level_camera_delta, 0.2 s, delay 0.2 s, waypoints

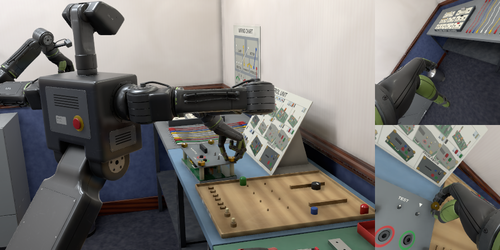R 133 496 1451, 0 100 1, 99 0 13, 18, tips 16 30 124, 23 63 125, 6 62 125, -10 43 56, -22 42 51. L -535 257 1851, 0 100 0, -31 0 -95, 96, tips 15 12 123, 21 -106 124, 4 -106 125, -13 -107 122, -28 -104 102. Base. Camera 579, -1 25 97, 100 5 0

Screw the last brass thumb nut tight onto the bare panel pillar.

R502498502499572500485t501515496i499490497m500494498r500499500l501499501 L500501500 B500500500
